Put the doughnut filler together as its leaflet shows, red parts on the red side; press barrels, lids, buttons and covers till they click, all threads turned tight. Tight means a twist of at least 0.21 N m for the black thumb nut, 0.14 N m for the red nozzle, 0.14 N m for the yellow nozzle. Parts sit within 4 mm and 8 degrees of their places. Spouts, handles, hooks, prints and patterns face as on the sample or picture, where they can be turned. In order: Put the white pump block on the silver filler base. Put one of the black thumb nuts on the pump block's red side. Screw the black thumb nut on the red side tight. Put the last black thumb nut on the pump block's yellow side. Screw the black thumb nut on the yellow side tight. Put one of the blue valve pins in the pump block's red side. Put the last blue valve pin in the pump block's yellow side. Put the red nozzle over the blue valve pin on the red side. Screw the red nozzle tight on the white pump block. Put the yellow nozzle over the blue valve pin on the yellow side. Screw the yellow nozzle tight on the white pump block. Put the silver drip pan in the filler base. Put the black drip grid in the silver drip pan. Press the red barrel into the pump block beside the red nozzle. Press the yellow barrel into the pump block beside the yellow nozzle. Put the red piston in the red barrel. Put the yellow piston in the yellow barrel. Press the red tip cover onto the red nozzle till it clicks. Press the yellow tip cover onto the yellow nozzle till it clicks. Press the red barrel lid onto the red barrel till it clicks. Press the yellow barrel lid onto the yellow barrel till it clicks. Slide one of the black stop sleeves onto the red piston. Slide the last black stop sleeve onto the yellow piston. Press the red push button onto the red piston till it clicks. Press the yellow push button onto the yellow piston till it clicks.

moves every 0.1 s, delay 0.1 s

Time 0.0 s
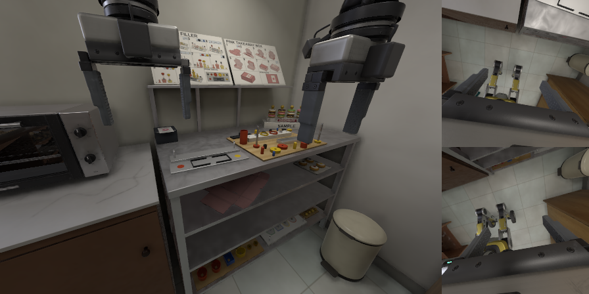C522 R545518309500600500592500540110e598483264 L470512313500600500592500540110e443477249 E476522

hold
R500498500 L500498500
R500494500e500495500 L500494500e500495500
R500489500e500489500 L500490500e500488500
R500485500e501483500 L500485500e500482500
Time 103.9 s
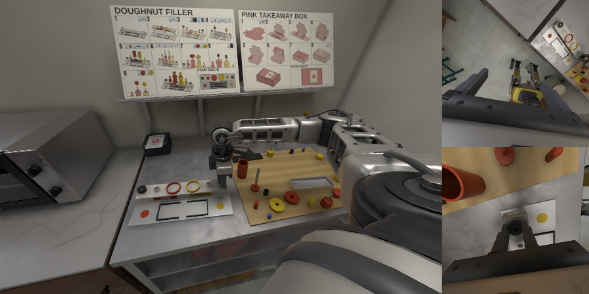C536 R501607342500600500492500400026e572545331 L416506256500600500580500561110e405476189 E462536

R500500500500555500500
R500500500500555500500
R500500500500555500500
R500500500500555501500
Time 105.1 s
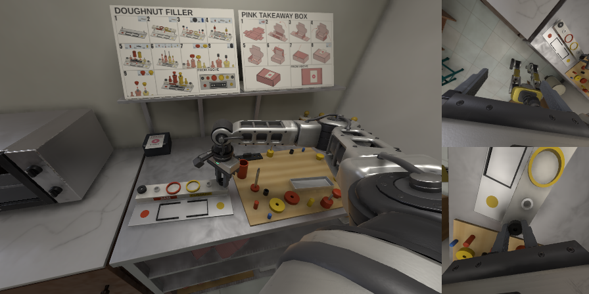C536 R501607342500600500445500584026e572548331 L416506256500600500580500561110e405476189 E462536

R500500500500529500510
R500500500500515500508
R500500500500505500500
hold
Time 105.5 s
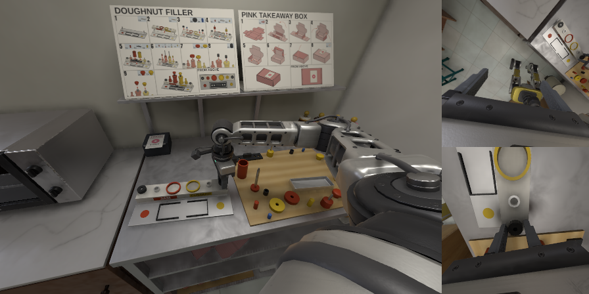C536 R501607342500600500470500595034e572549330 L416506256500600500580500561110e405476189 E462536

hold
hold
R500500500500480500500e500495501
R500500500500460500500
R500500501500451500500
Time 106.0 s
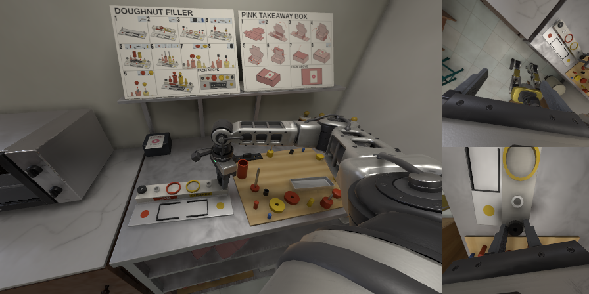C536 R501607342500600500444500583034e572548331 L416506256500600500580500561110e405476189 E462536

R500501500500447500500
R500500500500445500500
R500500500500445500500
R500500500500446500500
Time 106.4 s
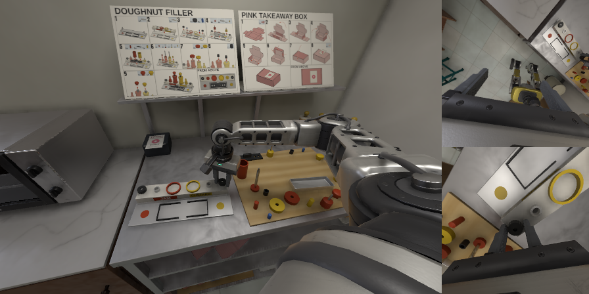C536 R501608342500600500401500516034e572548331 L416506256500600500580500561110e405476189 E462536

R500500500500446500500
R500500500500445500500
R500500500500445500500e501494501
R500500500500445500500
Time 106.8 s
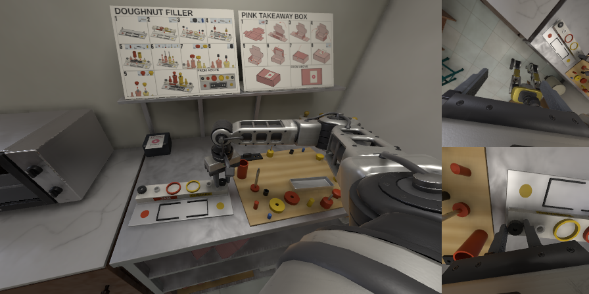C536 R501608342500600500421500438034e572546331 L416506256500600500580500561110e405476189 E462536

R500499500500445500500
R500500500500445500500
R500500500500446500500
R500500500500446500500
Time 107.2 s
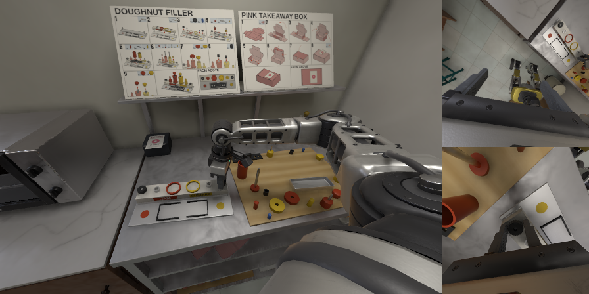C536 R501608342500600500492500400034e572546331 L416506256500600500580500561110e405476189 E462536

R500500500499445500500
R500500500499445500500
R500500500500445500500
R500500500500445500500e500495501
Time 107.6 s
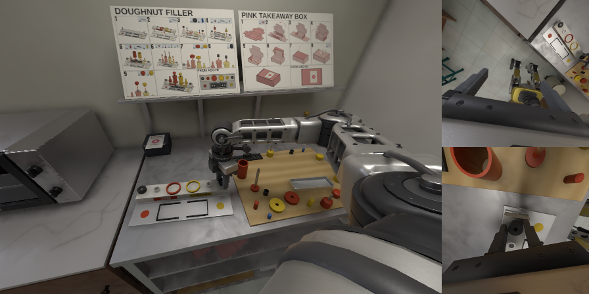C536 R501608342500600500568500427034e572545331 L416506256500600500580500561110e405476189 E462536

R500500500500445500500
R500500500500446500500
R500500500500446500500
R500500500500445500500
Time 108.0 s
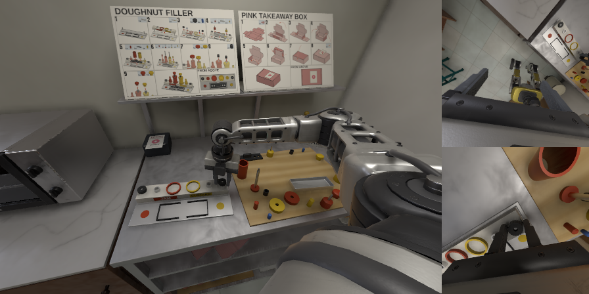C536 R501608342500600500600500500034e572544332 L416506256500600500580500561110e405476189 E462536

R500500500500445500500
R500500500500445500500
R500500500500447500500
R500500500500458500500
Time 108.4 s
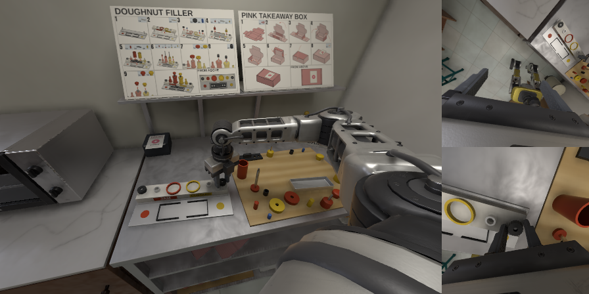C536 R501608342500600500568500573034e572544332 L416506256500600500580500561110e405476189 E462536

R500500500500471500500
R500500500500485500500
R500500500500495500500
hold
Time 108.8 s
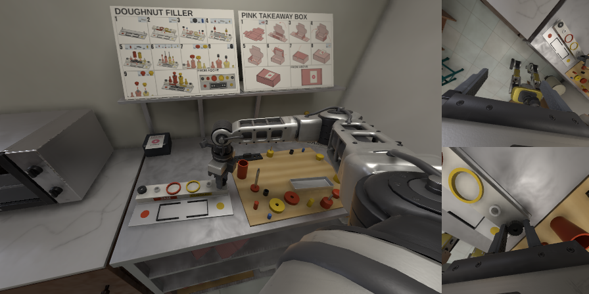C536 R501608342500600500545500589034e572544332 L416506256500600500580500561110e405476189 E462536

R500500500500500500466
hold
hold
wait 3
R500500500500520500500e499497501
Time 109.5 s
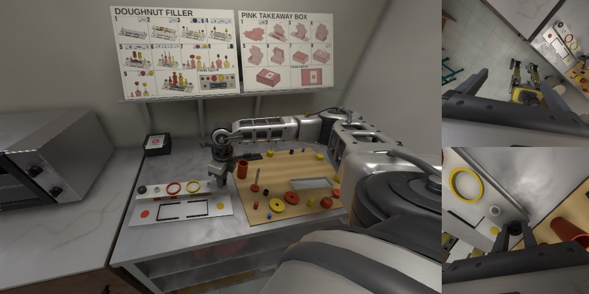C536 R501608342500600500545500589025e572544332 L416506256500600500580500561110e405476189 E462536

R500500500500540500500
R500500500500550500500
R500500500500553500500
R500500500500554500500
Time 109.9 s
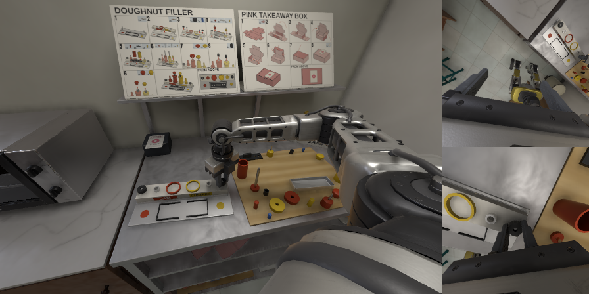C536 R501607342500600500587500549025e572543332 L416506256500600500580500561110e405476189 E462536

R500500500500555500500
R500500500500555500500
R500500500500555500500e500499500
R500500500500555500500
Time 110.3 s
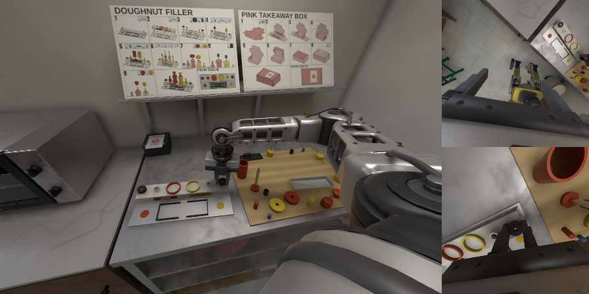C536 R501607342500600500595500469025e572544332 L416506256500600500580500561110e405476189 E462536

R500500500500555500500
R500500500500554500500
R500500500500554500500
R500500500500555500500
